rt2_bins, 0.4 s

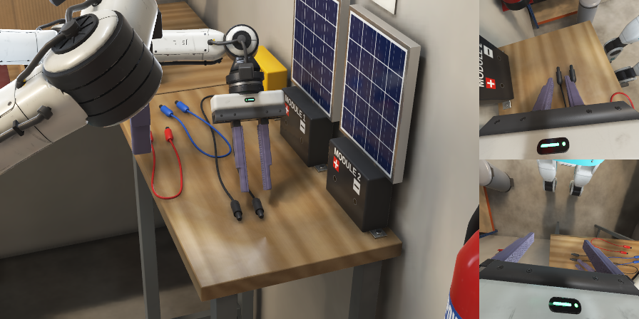R 373 3 285, 0 0 -100, 0 100 0, 128. L 604 164 41, -5 -55 -83, -100 9 0, 30. Camera 260 -918 767, 24 83 -51, 96 -27 1

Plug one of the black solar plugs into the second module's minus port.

0 128 128 128 128 128 128 0 127 119 110 130 128 126 196
